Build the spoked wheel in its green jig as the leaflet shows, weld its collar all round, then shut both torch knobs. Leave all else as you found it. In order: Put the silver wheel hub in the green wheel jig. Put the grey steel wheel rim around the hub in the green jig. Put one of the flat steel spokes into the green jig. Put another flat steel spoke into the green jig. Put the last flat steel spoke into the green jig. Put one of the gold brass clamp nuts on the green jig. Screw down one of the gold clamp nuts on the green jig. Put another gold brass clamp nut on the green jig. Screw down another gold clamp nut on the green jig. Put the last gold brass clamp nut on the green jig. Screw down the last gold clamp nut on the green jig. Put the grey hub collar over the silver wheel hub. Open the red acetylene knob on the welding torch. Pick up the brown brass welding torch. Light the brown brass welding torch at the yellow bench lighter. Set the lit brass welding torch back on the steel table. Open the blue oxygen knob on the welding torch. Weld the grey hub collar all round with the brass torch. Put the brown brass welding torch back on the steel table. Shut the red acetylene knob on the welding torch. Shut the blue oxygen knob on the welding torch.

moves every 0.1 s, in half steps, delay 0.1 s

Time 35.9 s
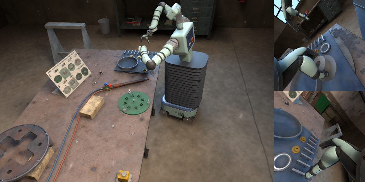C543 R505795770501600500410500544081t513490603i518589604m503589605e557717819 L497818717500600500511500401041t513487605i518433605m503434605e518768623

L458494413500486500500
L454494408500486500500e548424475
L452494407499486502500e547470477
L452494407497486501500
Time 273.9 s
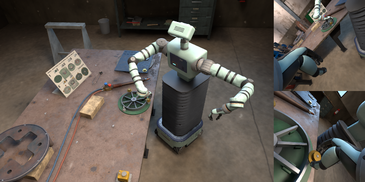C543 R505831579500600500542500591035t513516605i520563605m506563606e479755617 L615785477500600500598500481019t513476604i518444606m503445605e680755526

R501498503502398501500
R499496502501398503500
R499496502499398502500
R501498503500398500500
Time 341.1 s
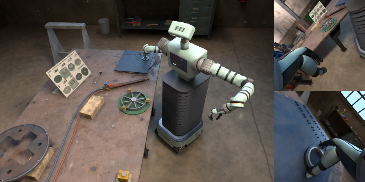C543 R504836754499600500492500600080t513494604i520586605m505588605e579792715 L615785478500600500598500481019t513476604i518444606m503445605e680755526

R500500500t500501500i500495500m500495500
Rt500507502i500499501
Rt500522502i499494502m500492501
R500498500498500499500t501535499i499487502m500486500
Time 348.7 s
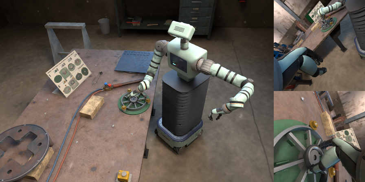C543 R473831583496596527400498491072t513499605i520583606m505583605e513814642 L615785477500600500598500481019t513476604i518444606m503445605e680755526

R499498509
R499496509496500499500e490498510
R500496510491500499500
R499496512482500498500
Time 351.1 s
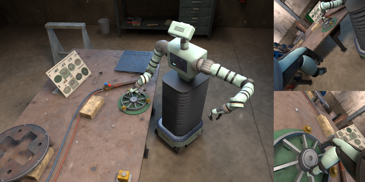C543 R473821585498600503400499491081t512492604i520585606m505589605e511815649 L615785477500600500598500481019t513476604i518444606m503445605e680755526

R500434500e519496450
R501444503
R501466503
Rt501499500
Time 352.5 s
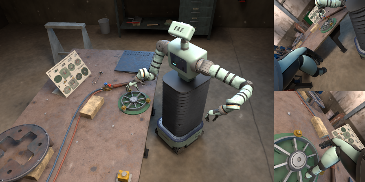C543 R472810591499600504400499498081t513489603i520588605m506589605e518814643 L605785474500600500597500474019t513476604i518444606m503445605e673755517

B501511457
B501512451
B502513446
B502514441
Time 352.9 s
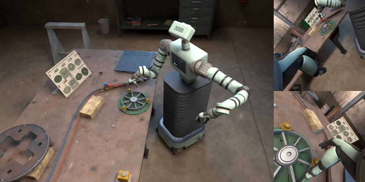C543 R471810603499600504401499512081t513489603i520588605m506589605e524814649 L587785469500600500592500461019t513476604i518444606m503445605e659755501

B502516437
B502517433
R502496501 B503517429
B503517426
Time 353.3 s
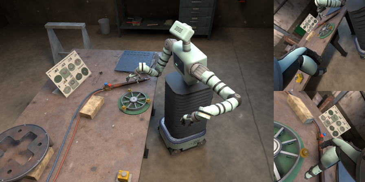C543 R472810622500600504405499532081t513489603i520588605m506589605e534814656 L559785467500600500582500443019t513476604i518444606m503445605e635755483

B503518424
B503519421
B503520420
B503520419
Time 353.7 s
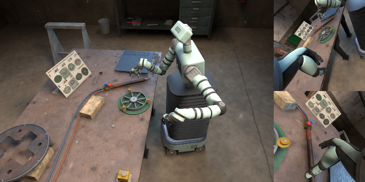C543 R479810643501600504416499554081t513489603i520588605m506589605e547814661 L526785472500600500566499425019t513476604i518444606m503445605e603755469

B503520418
B503520417
B503520418
B503519419
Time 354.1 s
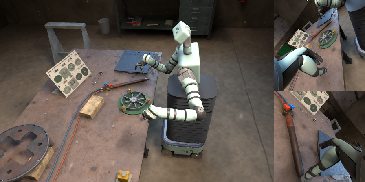C543 R491810663502600504432499573081t513489603i520588605m506589605e562814663 L493785486500600500545500411019t513476604i518444606m503445605e567755463

B503519420
B502519423
B502518425
B503518428
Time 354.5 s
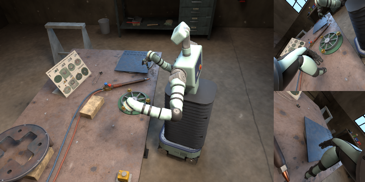C543 R507810679503600503452499588081t513489603i520588605m506589605e576814662 L466785506500600499522499402019t513476604i518444606m503445605e533755466

B503517431
B502516434
B502515439
B502514443
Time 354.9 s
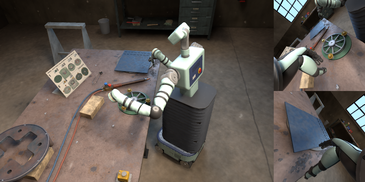C543 R524810689503600502472499596081t513489603i520588605m506589605e587814658 L447785529500600499500499400019t513476604i518444606m503445605e505755475

B502512448
B501511454
B501510460
B501509465
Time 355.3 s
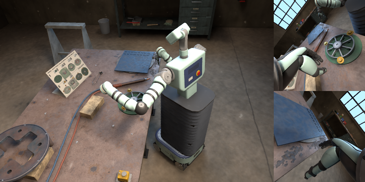C543 R538810694504600502487499599081t513489603i520588605m506589605e595814653 L437785548500600499485499401019t513476604i518444606m503445605e487755485

B501507471
B501505478
B500504484
B500502490
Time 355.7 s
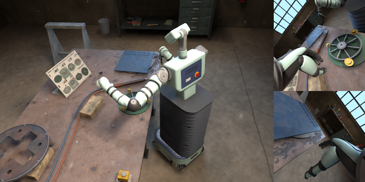C543 R545810696504600502495499600081t513489603i520588605m506589605e598814651 L432785558500600500477500403019t513476604i518444606m503445605e478755491

hold
hold
hold
hold
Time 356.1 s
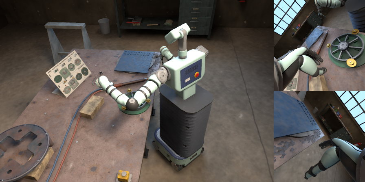C543 R546810696504600502496499600081t513489603i520588605m506589605e599814651 L432785560500600500476500403019t513476604i518444606m503445605e478755492

Lt500501500
Lt500505501i500495501m500497501
Lt500516502i501483502m501488502
Lt500526501i502474500m501476502
Lt500528499i502475498m502474501
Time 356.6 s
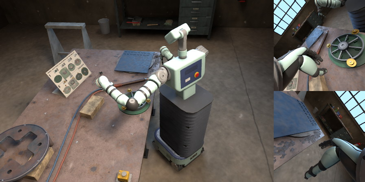C543 R546810696504600502496499600081t513489603i520588605m506589605e599814651 L432785560500600500476500403044t513489606i519430608m504434607e478755492

Lt500522497i501482497m502476498
Li501490498
hold
hold
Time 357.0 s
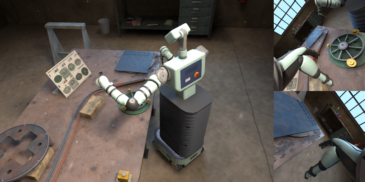C543 R546810696504600502496499600081t513489603i520588605m506589605e599814651 L432785560500600500476500403081t513509604i520412605m506412605e478755492

R503496499t500508502i500497501m500497500 L497504522500496500500t500493501i500503501m500504500
Rt500509502i500491501m500491500 L491514549500492500500t500489501i500508500m500510500
Rt500509501i500489501m500489500 L487520569500488500500t500486501i500512500m500513500
Rm500490500 L484524581500486500500t500488500i500510500m500512500
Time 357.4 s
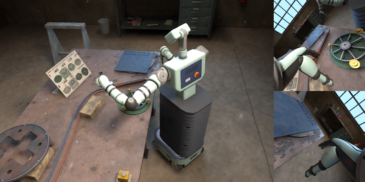C543 R546810696504600502496498600075t513496605i520582606m505584605e598814651 L430787567500600499480499402072t513502605i520418606m506417605e473755496

Rt499503500m500495500 L482528587502486501500t500488500i500510500m500512500
R503496499t499503500i500502499 L483528590503484502500t500489500i500512500m500512500
Rm500499499 L483528590503484502500t500493500m500505500
Rt500510500i500498500m500495499 L483528590502484501500t500496500i500504500m500505500
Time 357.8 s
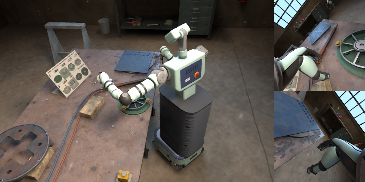C543 R546810696504600502496499600064t512501605i520577606m505577605e598814651 L426794586501600499491499400045t513489605i520432606m506431605e463752507

Rt501500500i500501500m500499500 L481526591502484501500t500498500m500501500
Rt501508500i500496500m500496500 L480526590503484502500t500490498i499504499m500506499e464540570
Rt500496500i500500499m500502501 L481528591503484502500t500499500i500502500m500501500
Rm500502500 L483528592502484501500t500493499i500505499m500504499
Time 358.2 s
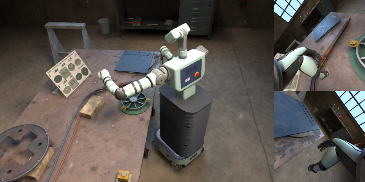C543 R546810696504600502496498600056t513506605i520576606m505574605e598814651 L421801606501600499503499400035t513483604i520436605m506435605e455758523

L484526588501486503500t500504501i500499501m500499501
Ri500501500 L485524582502486504500i500499500
L489522570503488502500
L491520556502490501500
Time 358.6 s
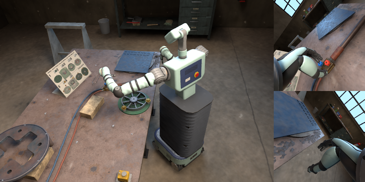C543 R546810696504600502496499600062t513502605i520577605m505577605e598814651 L417808625501600499514499401036t513484605i520436605m506435605e452767539

L494518542501492503500
L496516531501494503500
L499516519502496501500
L502516508
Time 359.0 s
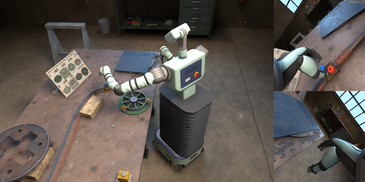C543 R546810696504600502496499600062t512502605i520577605m505577605e598814650 L415813634500600500519500402037t513485605i520436605m506435606e452770547

L502508504
L503500499
hold
L503496499
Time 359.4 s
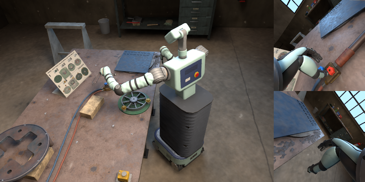C543 R546810696504600502496499600062t512502605i520577605m505577605e598814650 L415815635500600500519500402037t513485605i520436605m506435606e452771547

hold
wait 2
L500496500
hold
hold
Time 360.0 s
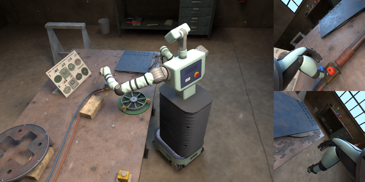C543 R546810696504600502496499600062t512502605i520577605m505577605e598814651 L414815635500600500519500402037t513485605i520436605m506435606e452771547

hold
R497496498499498502500
R470492487499492504500
R424486465498480511500e472482520
R378478434495468518500e457470531
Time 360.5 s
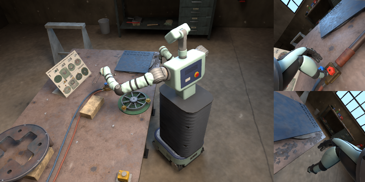C543 R537808692500600501489499599062t513502605i520577605m505577605e595812652 L414815635500600500519500402037t513485605i520436605m506435606e452771547

R347474398491458520500e440454539 L503496499
R333476362488450518500e426438541
R343486333485448512500e418422543
R374504320483452500500e414406538
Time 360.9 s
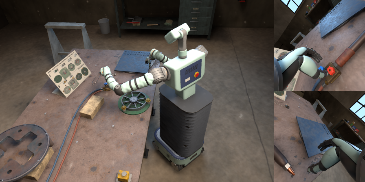C543 R501805663491599491455504589062t513502605i520577605m505577605e578799660 L414815635500600500519500402037t513485605i520436605m506435606e452771547

R412528334487464491500e415394532
R448548370492480483500e422386522
R472558423497498479500e430382510
R484554482504514483500e440382503
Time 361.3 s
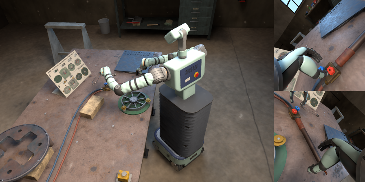C543 R486817635507599487444515582062t513502605i520577605m505577605e560774663 L414815635500600500519500402037t513485605i520436605m506435606e452771547

R486536531510526490500e453388495
R482512565513534499500e463398487
R479490577514536507500e472412484
R479476573514532512500e481430482
